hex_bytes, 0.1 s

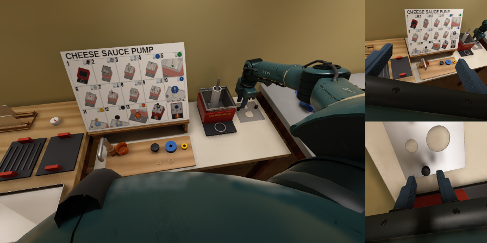R 297 582 574, 4 100 1, 15 0 -99, 36. L -378 110 37, 20 40 89, 97 6 -24, 110. Base. Head -25 52. Camera 642, 0 79 62, 100 0 0

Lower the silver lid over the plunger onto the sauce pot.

7FE7F2866800800800AD3800800800800800800000800800800800800
